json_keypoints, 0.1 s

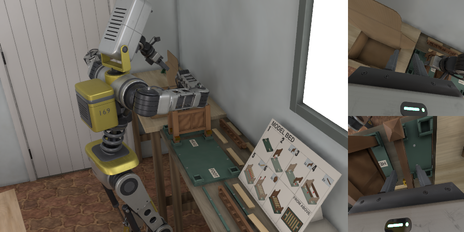R 439 112 107, 0 0 -100, 29 96 0, 50. L 441 299 315, 64 -6 -76, -9 -100 0, 38. Base. Camera -493 -1311 933, 46 77 -44, 84 -54 -6
{"right": {"points": [438.4, 112.4, 227.3, 428.6, 78.2, 107.4, 449.2, 145.7, 107.2]}, "left": {"points": [364.0, 305.7, 406.7, 438.5, 270.2, 315.0, 443.5, 327.7, 314.9]}, "base": [0.0, 0.0, 0.000]}

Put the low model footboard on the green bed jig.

{"right": {"points": [438.1, 112.4, 212.6, 428.4, 78.4, 92.6, 449.0, 145.8, 92.5]}, "left": {"points": [363.9, 305.8, 406.8, 438.4, 270.2, 315.1, 443.3, 327.8, 314.9]}}
